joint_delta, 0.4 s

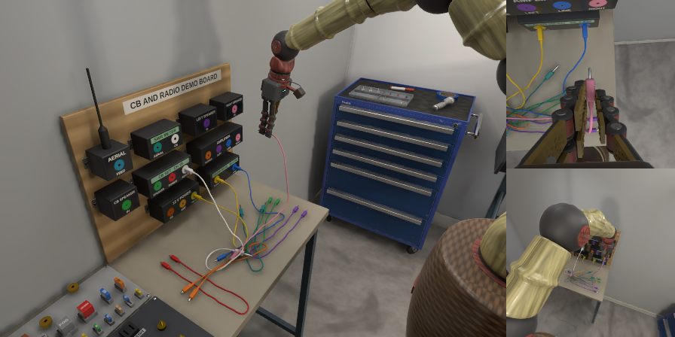R joints 6 30 15 74 2 50 -13, 766 -71 286, 19 1 -98, 9 -100 0, 10. Torso joints 325. Camera 158 736 743, 55 -66 -52, -77 -64 1

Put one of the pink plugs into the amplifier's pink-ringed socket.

R505631475376507522482490
